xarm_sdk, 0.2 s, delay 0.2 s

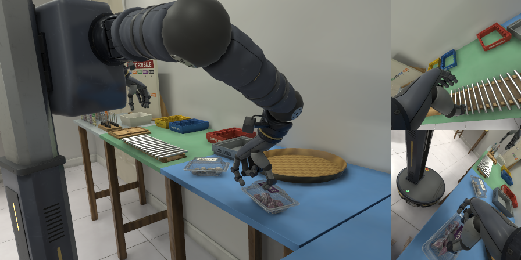R 220 -446 48, -1 -13 -99, 16 98 -13, 39, tips 15 10 113, 15 84 116, 7 44 74, -10 40 66, -22 39 60. L 419 222 184, 0 0 -100, -100 0 0, 60, tips 15 -10 124, 21 -84 125, 4 -84 125, -12 -85 122, -27 -87 109. Camera -387 -807 352, 73 65 -22, 66 -75 -5
right.set_servo_cartesian([220.1, -446.5, 48.3, -172.6, 0.7, 170.9])
right.set_gripper_position(344)
right.move_thumb(15.5, 9.8, 113.2)
right.move_index(15.1, 83.6, 115.9)
right.move_middle(6.7, 43.7, 73.8)
right.move_ring(-9.9, 40.4, 66.3)
right.move_little(-21.6, 38.8, 59.7)
left.set_servo_cartesian([418.7, 222.0, 184.3, -180.0, -0.2, -89.9])
left.set_gripper_position(528)
left.move_thumb(15.1, -9.7, 124.3)
left.move_index(21.0, -84.4, 125.5)
left.move_middle(4.1, -84.3, 125.4)
left.move_ring(-12.4, -85.3, 121.7)
left.move_little(-27.5, -86.9, 108.8)

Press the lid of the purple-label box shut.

right.set_servo_cartesian([222.0, -450.4, 73.0, -174.4, 0.0, 177.6])
right.set_gripper_position(341)
right.move_thumb(14.6, 10.3, 115.0)
right.move_index(15.5, 83.0, 115.4)
right.move_middle(6.7, 44.0, 73.1)
right.move_ring(-9.9, 40.5, 66.4)
right.move_little(-21.4, 38.7, 59.7)
left.set_servo_cartesian([420.0, 219.8, 184.8, -180.1, -0.1, -89.8])
left.move_thumb(15.2, -9.4, 124.3)
left.move_index(20.9, -84.6, 125.5)
left.move_middle(4.1, -84.2, 125.4)
left.move_ring(-12.5, -85.1, 121.7)
